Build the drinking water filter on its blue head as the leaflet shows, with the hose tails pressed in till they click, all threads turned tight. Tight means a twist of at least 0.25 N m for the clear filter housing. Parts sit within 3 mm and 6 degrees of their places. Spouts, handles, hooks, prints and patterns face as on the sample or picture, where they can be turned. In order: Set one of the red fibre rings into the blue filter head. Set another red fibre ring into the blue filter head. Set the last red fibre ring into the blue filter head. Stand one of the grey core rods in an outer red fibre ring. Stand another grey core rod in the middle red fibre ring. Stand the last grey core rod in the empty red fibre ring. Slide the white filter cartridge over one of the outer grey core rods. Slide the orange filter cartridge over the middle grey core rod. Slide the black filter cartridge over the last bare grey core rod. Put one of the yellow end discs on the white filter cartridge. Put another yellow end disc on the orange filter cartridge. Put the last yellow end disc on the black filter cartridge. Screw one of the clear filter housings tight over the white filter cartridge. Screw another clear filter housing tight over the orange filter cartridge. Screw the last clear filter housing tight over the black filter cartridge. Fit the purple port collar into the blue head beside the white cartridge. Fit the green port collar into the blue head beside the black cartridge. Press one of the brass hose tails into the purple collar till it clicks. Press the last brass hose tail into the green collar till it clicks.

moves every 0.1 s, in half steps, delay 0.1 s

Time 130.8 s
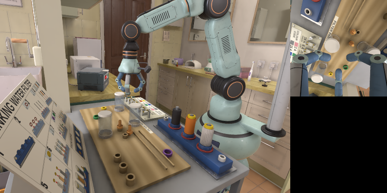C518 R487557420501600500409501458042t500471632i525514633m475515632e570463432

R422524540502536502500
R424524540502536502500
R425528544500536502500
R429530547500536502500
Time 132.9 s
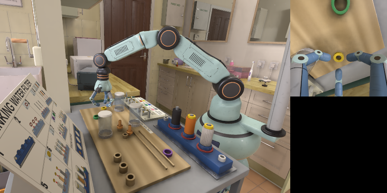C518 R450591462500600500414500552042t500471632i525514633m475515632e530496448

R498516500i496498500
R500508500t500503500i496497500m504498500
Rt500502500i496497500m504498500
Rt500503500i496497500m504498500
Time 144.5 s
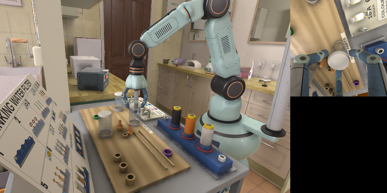C518 R496573421500600500592500460061t500462646i533519646m467519646e569463432

Rt500505500i496498500m504498500
Rt500499500i501500500m504498500
Rt500499500i501500500m504497500
Rt500505499i494496499m505497499
Rt500516496i482489494m516491494
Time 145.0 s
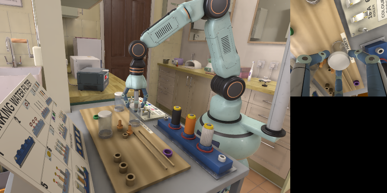C518 R496573421500600500592500460053t500465647i531518647m472517647e569463432

R500498500t500524491i472484487m526485487
R500480500500498500500t500525489i470482484m529483484
R502454500500492500500t500524490
R506428497500480500500
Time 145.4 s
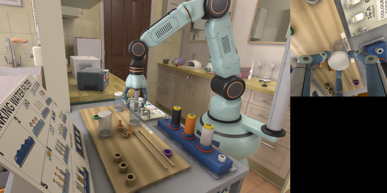C518 R496571421500600500592500461048t500469646i529518646m474516646e570463432

R514412490500470500500i471481485
R523412481500466500500
R534418474500464500500
R545432468500468498500
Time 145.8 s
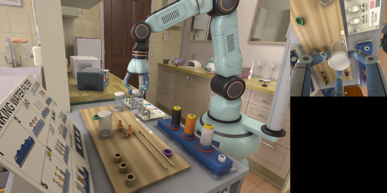C518 R499554419499600500598501480048t500469646i529518646m474516646e580459433

R554440461500474498500
R565452452500476498500
R574464446498474498500
R581474438498470500500
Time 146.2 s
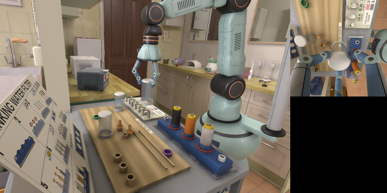C518 R510540410500600501600500502048t500469646i529518646m474516646e592456435

R583484439500466500500
R585492437500464498500
R586498435498464498500
R585502437498468498500
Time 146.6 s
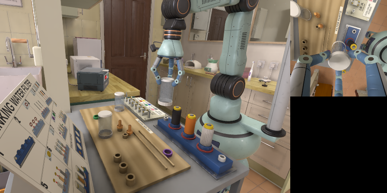C518 R529536396499600501596500526048t500469646i529518646m474516646e602454441

R585504437498474498500
R583506437498476498500m528484485
R581508436498474498500
R575510442498472498500
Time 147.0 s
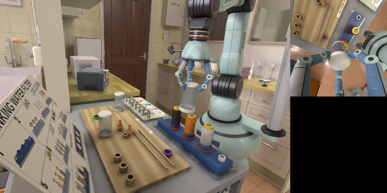C518 R547537383499600501588500547048t500469646i529518646m474516646e604454446

R563514452498470498500
R543518466498470498500
R525520479500472498500
R512512489500484500500
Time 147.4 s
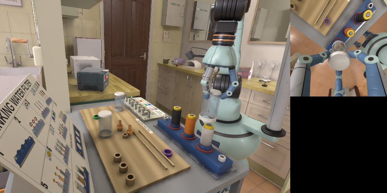C518 R561539372500600500576500565048t500469646i529518646m474516646e601454447

hold
R500500500498500498500
hold
hold
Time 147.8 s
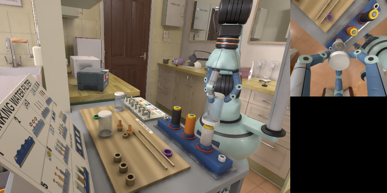C518 R563541371500600500571500571048t500469646i529518646m474516646e600454446

R498510500
R498522500
R498526500
R500526500
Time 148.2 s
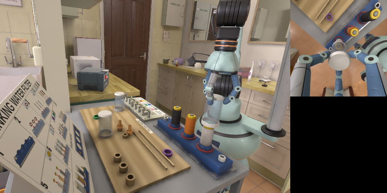C518 R562543371501600500571500571048t500469646i529518646m474516646e600454445

R500530500
R500538500
R500550500
R500556500
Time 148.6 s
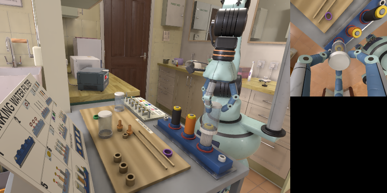C518 R562550371501600500571499571048t500469646i529518646m474516646e598454443

R500546500
R500534500m528485485
R500518500
hold
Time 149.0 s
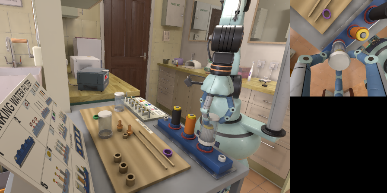C518 R562561371501600500571499571048t500469646i529518646m474516646e596455439

hold
hold
R500504500
R500508500
R500510500
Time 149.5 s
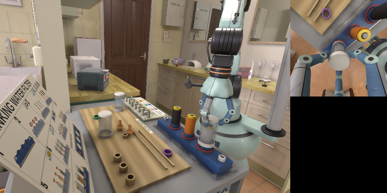C518 R562562371501600500571500571048t500469646i529518646m474516646e596455438

R500512500
R500512500
R500498500
hold
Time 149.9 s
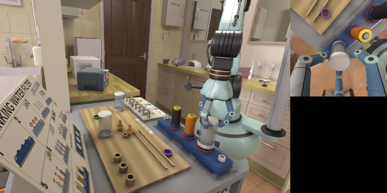C518 R562563371500600500571500570048t500469646i529518646m474517646e595455437

hold
hold
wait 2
R498500500500546500500
R498500500502594500500
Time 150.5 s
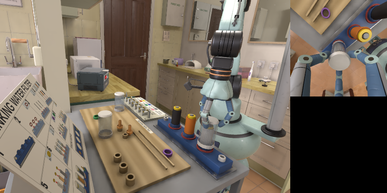C518 R562563371500600500571500571048t500469646i529518646m474517646e596455438

R498500500502612500500
R500500500500612500500
R500500500500612502500
R500500500500616500500
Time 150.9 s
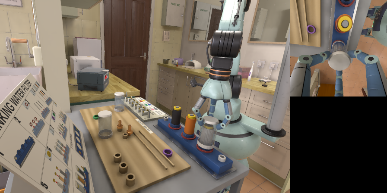C518 R562563371500600500600499502048t500469646i529518646m475517646e595455438

R502500500500614500500
R502500500502614500500
R502500498502612500500
R502500498500614500500
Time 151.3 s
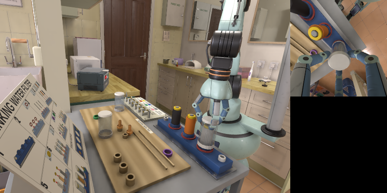C518 R562563371500600500567500426048t500469646i529517646m474516646e595455438

R502500498500614500500i470483484m526485486
R502500498500612500500
R503500496500614502500
R503500496500614502500
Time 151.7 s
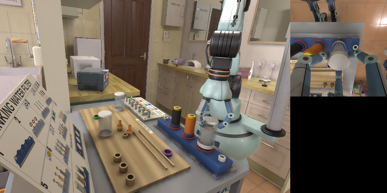C518 R562564371501600500488501401048t500468646i529517646m474515646e595455437

R503500496500614500500
R501500496500612500500
R501500496500614500500i472483486m528486486
R501500496500612502500
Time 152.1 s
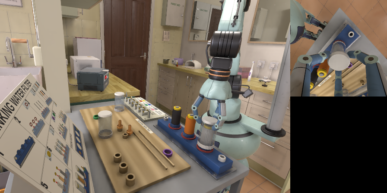C518 R562564372501600500424501435048t500468646i528517646m473515646e595455438

R501500496500612502500
R499500496500614500500
R499500496500616500500
R499500496502612502500
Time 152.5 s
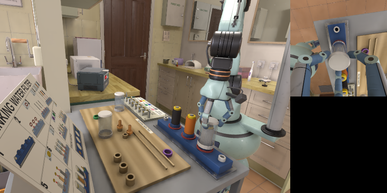C518 R562564372501600500403501526048t500468646i527518646m473515646e596455438

R499500496502612502500
R499500496500614502500
R496500497500614502500i473481486m529486485
R496500497500610500500t500518493i479485490m523489490
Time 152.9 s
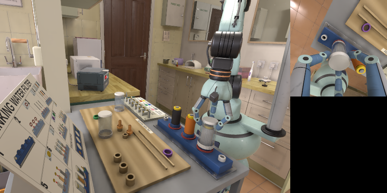C518 R563564371500600500455500589048t500469646i527518646m473515646e595455438

R496500497500580500500t500506498i492495498m508496498
R496500497502550500500t500499500i500501500m499500500
R498500500502524500500t500497500i502501500m497501500
Rt500495500i504502500m496502500
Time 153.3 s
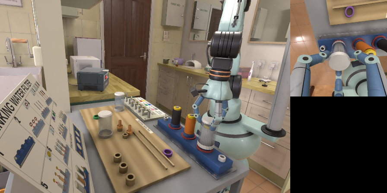C518 R562564371501600500515500599050t500468646i528519646m472516646e595455437

Rt500494500i506501500m495502500
Ri504500500m496502500
R500500500500492500500m498501500
R500500500500452500500
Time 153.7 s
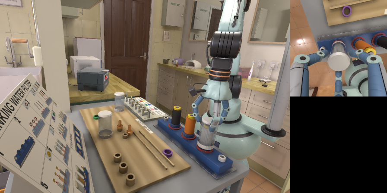C518 R562564371501600501518499598061t500462646i533520646m467519646e595455437

R500500500498410500500
R500500500498388500500
R500500500500386500500
R500500500500386500500
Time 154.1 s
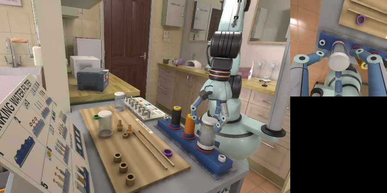C518 R562564371500600500473500596062t500461646i534520646m466519646e595455438

R500500500500384498500
R500500500500388498500
R500500500498386498500
R500500500498386498500
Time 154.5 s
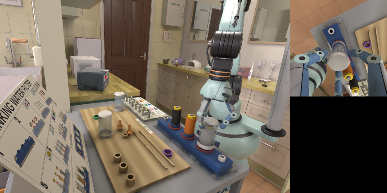C518 R562564371500600501405500532062t500461646i534520646m466519646e595455437

R500500500500386500500
R500500500500386500500
R500500500498386500500
R500500500498384498500
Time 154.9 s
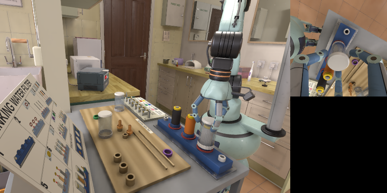C518 R562564371500600501414500449062t500461646i534520646m466519646e595455437

R500500500500386498500
R500500498500386500500
R500500500500386500500
R500500500500386500500
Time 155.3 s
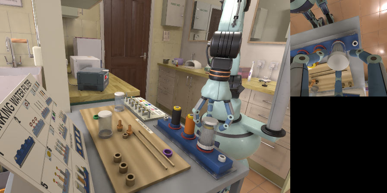C518 R562564371500600500483500401062t500461646i534520646m466519646e595455437

R500500500500386500500
R500500500500386498500
R500500500498386498500
R500500500498386500500
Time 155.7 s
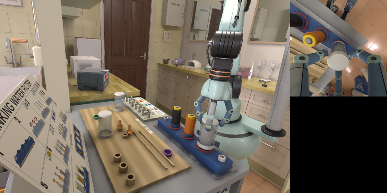C518 R562564371500600501564500423062t500461646i534520646m466519646e595455437

R500500500500384500500
R500500500500386500500
R500500500498386500500t500504500i497498500m504498500
R500500500498386500500
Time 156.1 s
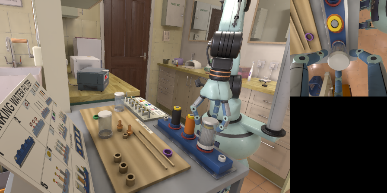C518 R562564371500600500600500498062t500461646i534520646m466519646e595455437

R500500500500392500500t500504500i497498500m504498500
R500500500500420500500t500504500i497498500m504498500
R500500500500450500500t500504500i500500501m504498500
R500500500500476500500t500504500i501500500m504498500
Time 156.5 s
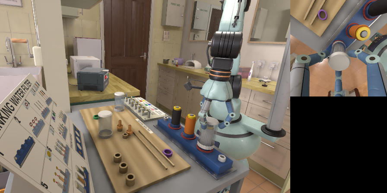C518 R562564371500600500573500568054t500466646i531518646m470517646e595455437

Rt500499500i500499500m501500500
Rt500508498i488493497m513494496
Rt500517494i477486491m523488490
R500500502500508500500t500524490i470483485m531484484
